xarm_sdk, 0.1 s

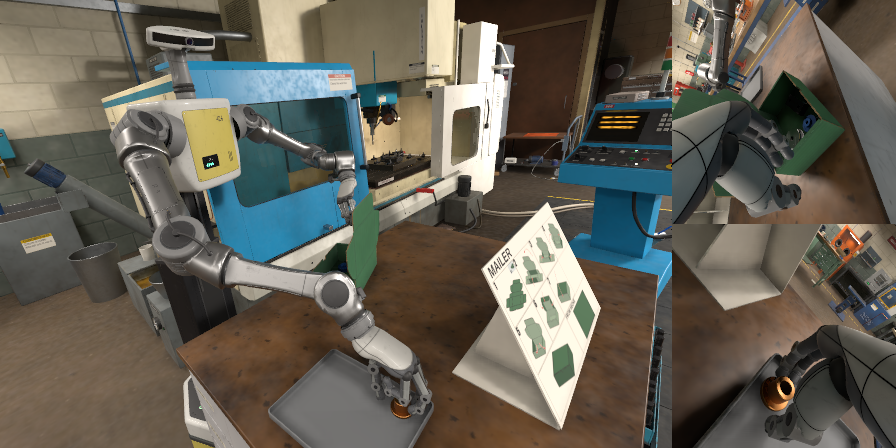R 791 -455 878, 2 -11 -99, 98 -19 4, 46, tips 13 20 134, 26 82 135, 7 82 135, -11 44 72. L 541 168 991, 37 -1 -93, 5 100 1, 30, tips 15 -27 134, 25 -74 135, 6 -74 135, -11 -75 132. Base. Camera 867 -887 1404, -33 87 -36, 94 32 -9
right.set_servo_cartesian([791.2, -454.6, 877.5, 177.4, 6.2, 79.0])
right.set_gripper_position(380)
right.move_thumb(13.5, 19.6, 134.3)
right.move_index(25.9, 81.8, 135.5)
right.move_middle(6.7, 82.5, 134.9)
right.move_ring(-11.0, 43.7, 71.6)
left.set_servo_cartesian([541.0, 167.8, 990.7, 179.5, 21.9, 177.1])
left.set_gripper_position(247)
left.move_thumb(14.8, -27.3, 133.9)
left.move_index(24.9, -73.6, 135.3)
left.move_middle(6.3, -73.7, 135.5)
left.move_ring(-11.2, -74.5, 131.7)
base.move(0.0, 0.0, 0.0)

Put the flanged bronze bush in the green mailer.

right.set_servo_cartesian([793.9, -454.2, 876.2, 179.1, 10.6, 79.2])
right.set_gripper_position(373)
right.move_thumb(13.7, 19.6, 134.3)
right.move_index(25.9, 81.7, 135.5)
right.move_middle(6.7, 82.3, 134.8)
right.move_ring(-11.0, 43.7, 71.7)
left.set_servo_cartesian([541.3, 168.1, 990.4, 179.5, 21.8, 177.1])
left.set_gripper_position(251)
left.move_thumb(14.6, -27.4, 133.9)
left.move_index(24.7, -74.1, 135.3)
left.move_middle(6.3, -72.8, 135.4)
